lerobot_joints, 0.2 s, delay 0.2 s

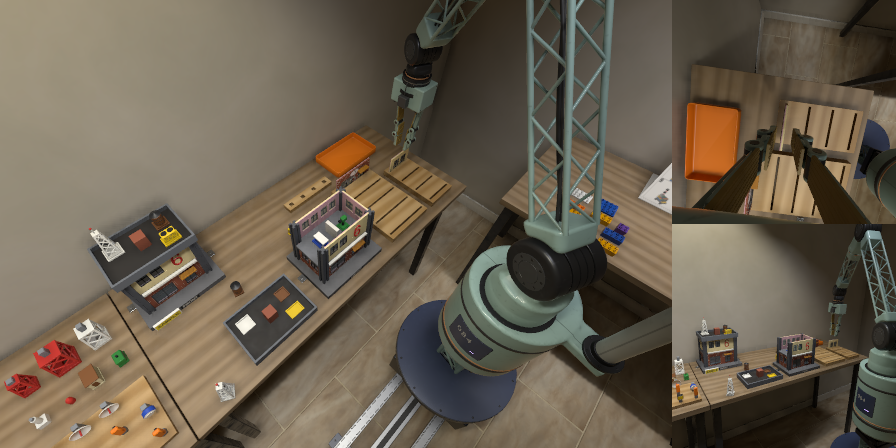R joints 103 30 116 1 34 -116, -118 -643 125, 2 1 -100, -19 98 0, 30. Torso joints 30. Base. Camera 640 36 930, -33 -49 -80, -83 55 1
{"j1.pos": 103.4, "j2.pos": 30.4, "j3.pos": 116.3, "j4.pos": 1.4, "j5.pos": 33.9, "j6.pos": -115.8, "grip.pos": 17, "t1.pos": 30.4, "forward.pos": 0.0, "left.pos": 0.0, "turn_left.pos": 0.0}

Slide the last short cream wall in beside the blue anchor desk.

{"j1.pos": 103.1, "j2.pos": 31.2, "j3.pos": 117.0, "j4.pos": -0.1, "j5.pos": 31.7, "j6.pos": -114.3, "grip.pos": 17, "t1.pos": 30.4, "forward.pos": 0.0, "left.pos": 0.0, "turn_left.pos": 0.0}
